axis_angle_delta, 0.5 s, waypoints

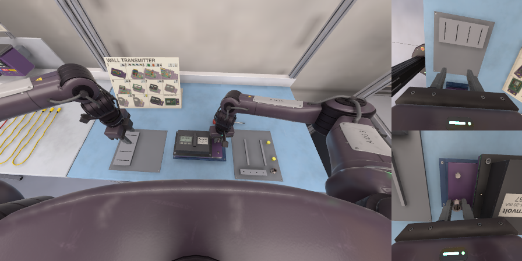R 427 -121 49, 0 0 -100, -8 100 0, 23. L 384 290 184, 0 -1 -100, 100 1 0, 50. Base. Head 0 60. Camera 123 2 692, 49 0 -87, 0 -100 0

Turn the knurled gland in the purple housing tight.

right position: -0.1 -0.1 0.0; rotation: -0.99 0.10 0.00 0.6; gripper: 3.8
left position: 0.0 0.0 0.0
base: 0.0 0.0 0.0
